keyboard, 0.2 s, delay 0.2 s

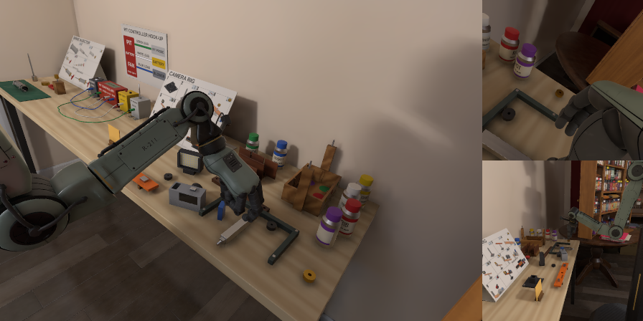R 41 431 518, 5 99 11, 80 3 -60, 45, tips 20 24 148, 30 88 150, 8 88 149, -14 48 80. Base. Camera 1354, 6 50 87, 99 -11 0

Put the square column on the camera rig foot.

> a1 f5 w1 x1
